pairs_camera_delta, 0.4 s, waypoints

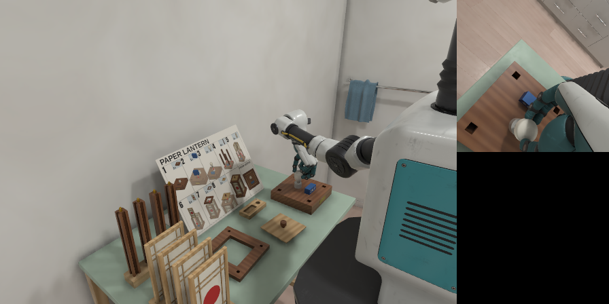R 288 83 1222, -25 77 59, 77 53 -35, 26, tips 13 23 124, 23 64 124, 6 65 124, -10 42 56, -22 42 51. Base. Camera 714, -4 -90 -43

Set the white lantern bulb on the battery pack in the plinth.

position x=-1 y=+3 z=-1 rotation rx=-0.3 ry=+4.1 rz=+2.5 grip=+8 thumb thumb_x=+0 thumb_y=-5 thumb_z=+0 index index_x=+0 index_y=+5 index_z=+0 middle middle_x=+0 middle_y=+5 middle_z=+0 ring ring_x=+0 ring_y=+0 ring_z=+0 little little_x=+1 little_y=-1 little_z=+1 | base forward=+0 left=+0 turn_left=+0.0
